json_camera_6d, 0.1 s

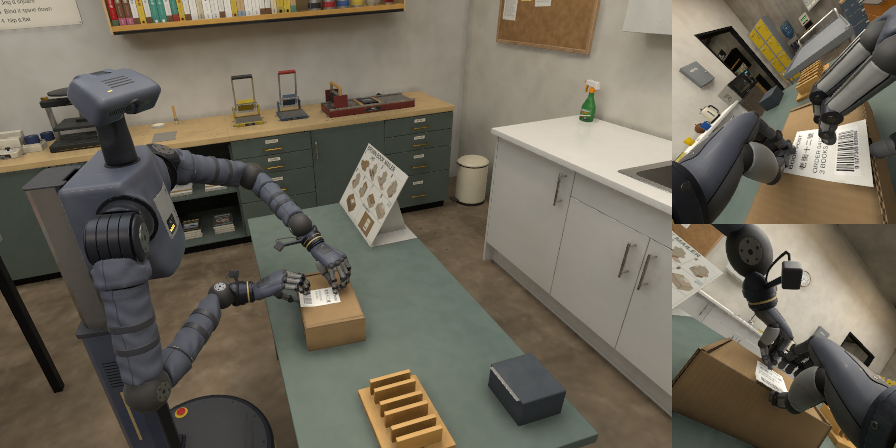R -101 196 1256, 79 45 42, 58 -77 -26, 35, tips 15 20 125, 21 70 125, 4 70 125, -13 70 122, -28 72 110. L 1 188 1283, 30 93 20, -59 2 80, 0, tips 14 -46 117, 25 -51 126, 3 -47 123, -13 -51 122, -27 -53 109. Base. Camera 1664, -6 -88 -47
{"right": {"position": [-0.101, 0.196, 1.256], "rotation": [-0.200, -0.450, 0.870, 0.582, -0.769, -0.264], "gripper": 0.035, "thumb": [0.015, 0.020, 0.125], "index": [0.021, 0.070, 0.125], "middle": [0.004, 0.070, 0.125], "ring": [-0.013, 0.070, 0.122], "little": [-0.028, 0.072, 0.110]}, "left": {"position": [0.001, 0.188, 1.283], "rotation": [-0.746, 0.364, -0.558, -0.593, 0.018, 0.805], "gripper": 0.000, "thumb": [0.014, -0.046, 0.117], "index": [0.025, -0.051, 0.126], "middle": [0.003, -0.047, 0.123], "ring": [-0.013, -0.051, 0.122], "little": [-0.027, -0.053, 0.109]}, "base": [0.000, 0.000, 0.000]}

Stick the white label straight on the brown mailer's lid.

{"right": {"position": [-0.098, 0.193, 1.255], "rotation": [-0.199, -0.451, 0.870, 0.579, -0.770, -0.266], "gripper": 0.028, "thumb": [0.015, 0.026, 0.124], "index": [0.021, 0.069, 0.125], "middle": [0.004, 0.070, 0.125], "ring": [-0.013, 0.070, 0.122], "little": [-0.028, 0.072, 0.110]}, "left": {"position": [-0.001, 0.202, 1.289], "rotation": [-0.747, 0.351, -0.565, -0.603, 0.001, 0.798], "gripper": 0.000, "thumb": [0.009, -0.040, 0.120], "index": [0.024, -0.050, 0.126], "middle": [0.002, -0.050, 0.126], "ring": [-0.013, -0.051, 0.122], "little": [-0.027, -0.053, 0.109]}, "base": [0.000, 0.000, 0.000]}
